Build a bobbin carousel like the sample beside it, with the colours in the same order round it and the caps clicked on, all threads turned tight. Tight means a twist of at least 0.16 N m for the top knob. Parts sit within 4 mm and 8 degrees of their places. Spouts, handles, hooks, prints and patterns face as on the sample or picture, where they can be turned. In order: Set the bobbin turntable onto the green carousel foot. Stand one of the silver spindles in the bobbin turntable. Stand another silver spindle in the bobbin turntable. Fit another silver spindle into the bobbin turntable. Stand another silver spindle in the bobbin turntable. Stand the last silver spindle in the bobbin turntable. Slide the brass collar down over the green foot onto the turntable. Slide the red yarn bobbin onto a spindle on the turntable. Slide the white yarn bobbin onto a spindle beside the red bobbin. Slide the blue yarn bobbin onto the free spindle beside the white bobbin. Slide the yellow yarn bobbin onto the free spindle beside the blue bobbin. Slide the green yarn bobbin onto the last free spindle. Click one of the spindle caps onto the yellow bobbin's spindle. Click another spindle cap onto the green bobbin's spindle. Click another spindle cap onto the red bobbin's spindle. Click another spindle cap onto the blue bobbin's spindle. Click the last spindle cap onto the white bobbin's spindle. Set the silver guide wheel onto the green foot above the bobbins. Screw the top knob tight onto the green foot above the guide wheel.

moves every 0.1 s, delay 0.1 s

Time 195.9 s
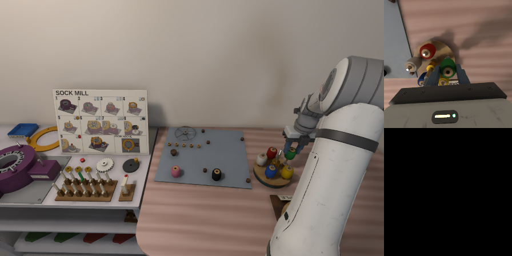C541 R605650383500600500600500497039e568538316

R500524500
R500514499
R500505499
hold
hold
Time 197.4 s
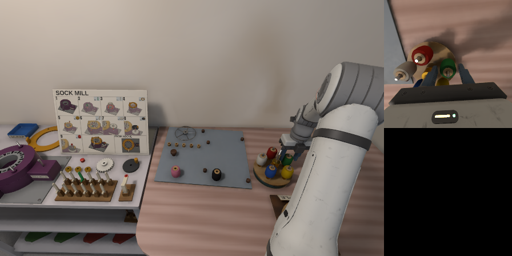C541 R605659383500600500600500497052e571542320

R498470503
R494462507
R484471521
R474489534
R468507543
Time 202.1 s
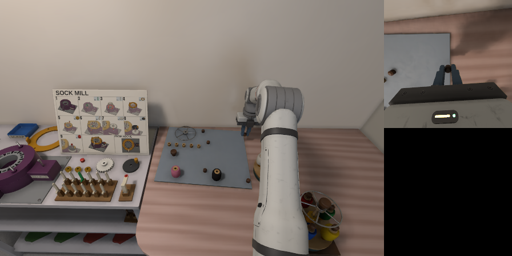C541 R570663429500600500600500497016e554566347

R516462466
R518467462
R520472459
R521476457
R522477456
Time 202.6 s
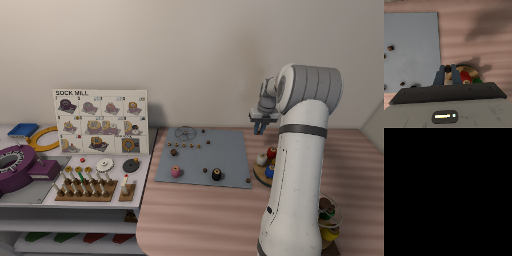C541 R579646410500600501600500497016e557547332

R522478456
R522479456
R522480456
R522484454
R522490454
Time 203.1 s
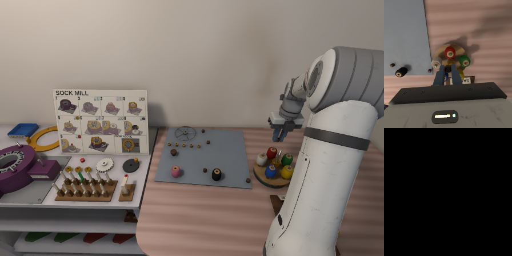C541 R590635387500600501600500497016e559533313

R521503457
R518516463
R512524476
R506525489
R501518497
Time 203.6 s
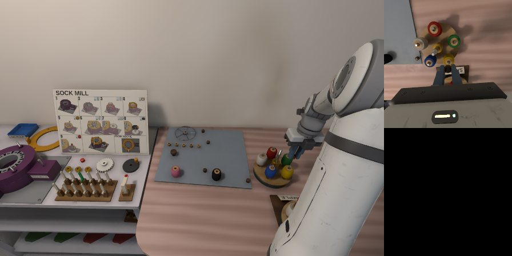C541 R599640369500600500600500497016e561528303

R500510499
R500503499
R500501500
hold
hold
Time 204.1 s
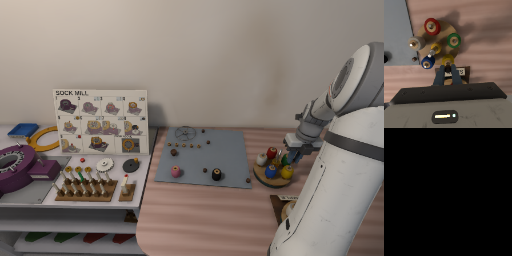C541 R599644368500600500600500497016e563529305

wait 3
R500506497
R500511496
R501513497
R501512499
R500513499
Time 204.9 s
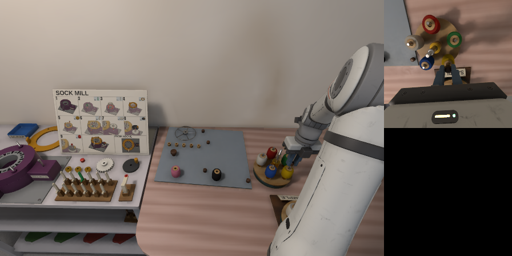C541 R599648367500600500600500497016e564530306

R500514499
R500513500
R499513500
R499513500
hold
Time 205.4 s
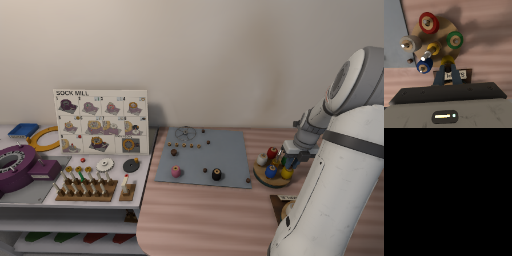C541 R600652368500600501600500497016e565532309

R499508500
R499503500
R499499500
R500496500
R500496500
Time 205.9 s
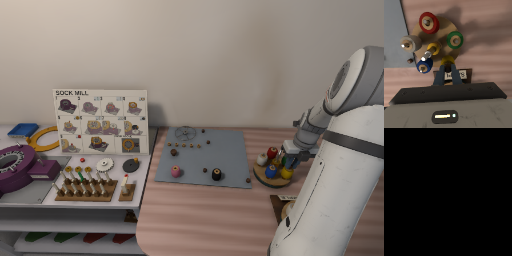C541 R599652367500600500600500497016e565531308

hold
hold
hold
R500502500
R500506499
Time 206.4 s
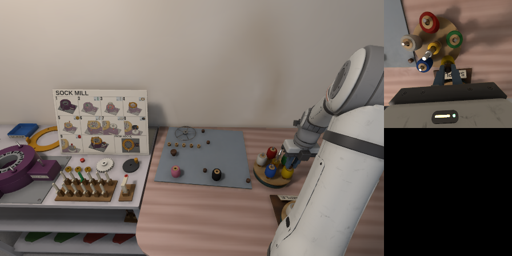C541 R599651367500600500600500497016e565531307

R500506500
hold
R500502500
R499500500
R499499500
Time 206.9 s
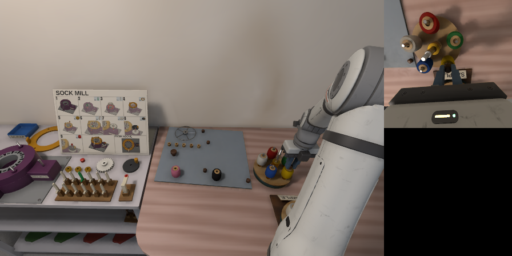C541 R600652367500600500600500497016e565531308

hold
R500500500
hold
R500500500500500500514
hold
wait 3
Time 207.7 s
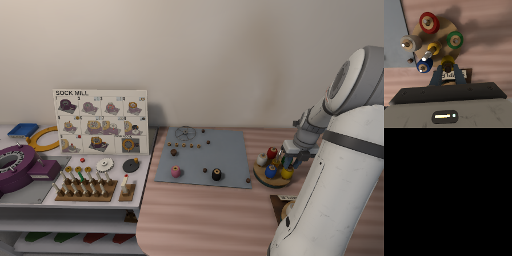C541 R599652367500600500600500497030e565531308

hold
R500492500
R500482500
R497467502
R492458506
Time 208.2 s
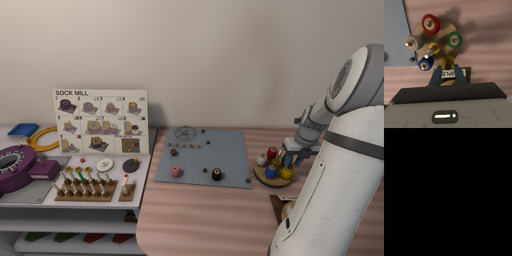C541 R599647367500600500600500497030e564530306

R479461516
R467473525
R459491532
R456506534
R456516533
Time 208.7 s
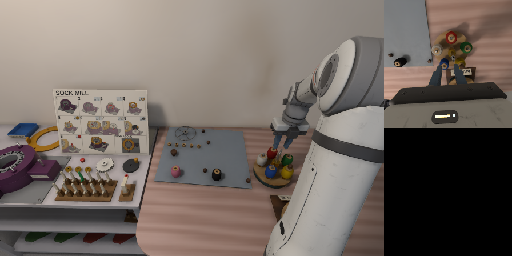C541 R585634378500600500600500497030e556527304

R456519533
R456521532
R457521532
R457521532
R457521532
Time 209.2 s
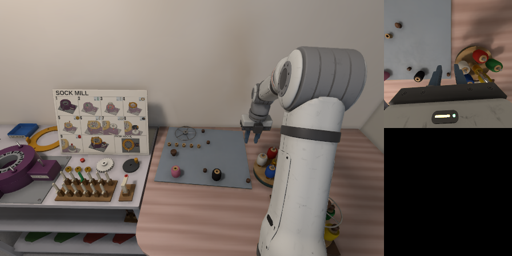C541 R562644396500600499600500497030e549534318

R457522533
R457521533
R457521532
R457522531
R459524531
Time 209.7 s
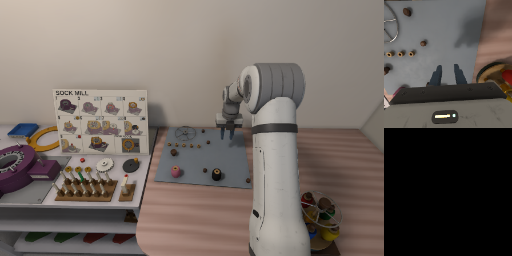C541 R540655413500600499600500497030e540546333

R461525530
R468524524
R477521516
R488514509
R495508504
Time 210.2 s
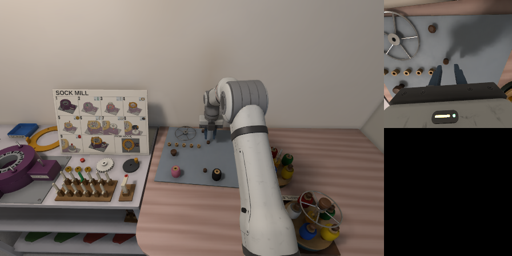C541 R523667425500600499600500497030e531561345

R499504501
hold
hold
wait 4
R500503500
R500508500
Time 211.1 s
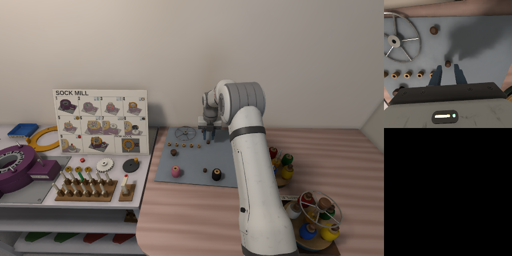C541 R523668426500600500600500497030e530563346

R500513500
R500516500
R500514499
R500509500
R500504500
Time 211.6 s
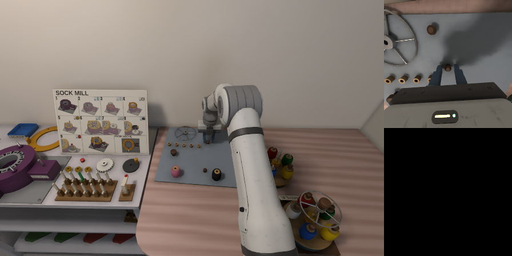C541 R523675426500600500600500497030e530566348

hold
hold
hold
R500500500500500500479
hold
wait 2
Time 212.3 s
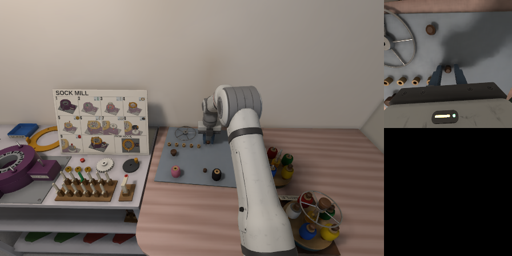C541 R523676426500600500600500497027e530567349

hold
hold
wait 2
R501492499
R503484498
R513474493
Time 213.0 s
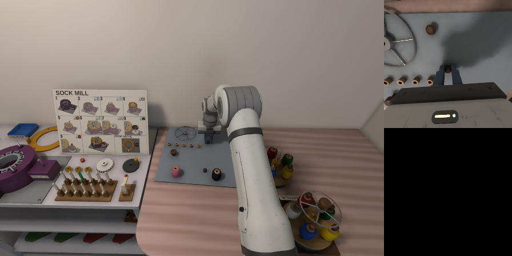C541 R523675426500600500600500497016e530566348

R525468488
R537469482
R543474478
R546480477
R548482476
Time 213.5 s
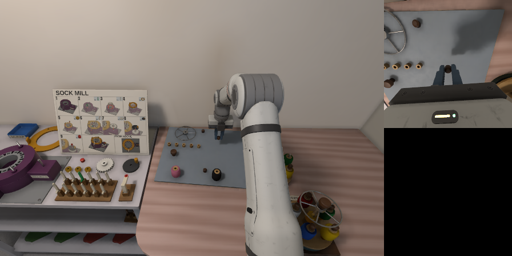C541 R537661419500600500600500497016e538554340

R549484476
R549484476
R548485476
R548485476
R549485476
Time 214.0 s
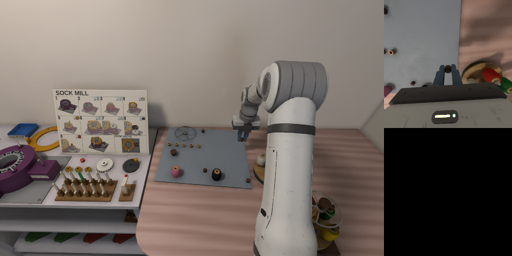C541 R562653406500600500600500497016e549543330

R549485476
R548485476
R548486476
R548488476
R547491477
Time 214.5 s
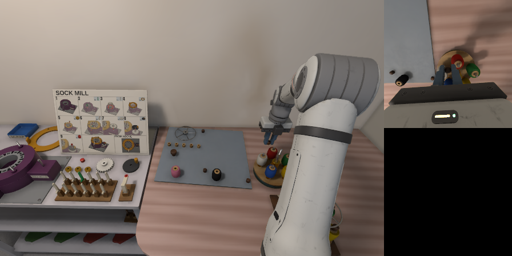C541 R587645394500600500600500497016e560537320

R539496481
R529501485
R517504491
R508505496
hold
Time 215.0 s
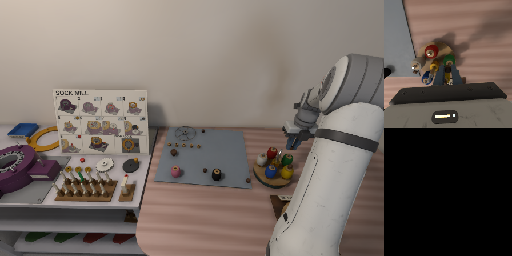C541 R605644384500600500600500497016e567536315

R500502500
hold
hold
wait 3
R500505498
R500511496
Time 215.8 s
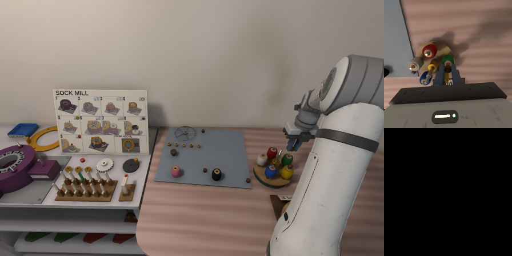C541 R605645384500600500600500497016e568537315

R500513496
R500512498
R500513500
R500514500
R500514500
